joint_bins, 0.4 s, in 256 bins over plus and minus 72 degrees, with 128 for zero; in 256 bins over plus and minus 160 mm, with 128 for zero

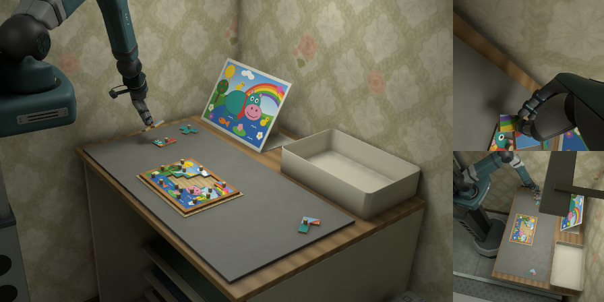R joints -39 61 101 -11 -43, 482 332 92, 26 -32 -91, 27 93 -26, 4, tips 15 37 125, 21 56 126, 4 55 125. Torso joints 808. Camera -152 -1271 850, 46 77 -45, 86 -50 2

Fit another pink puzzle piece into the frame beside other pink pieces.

131 132 112 177 66 0 128 128 128 128 128 128 128 128 128 128
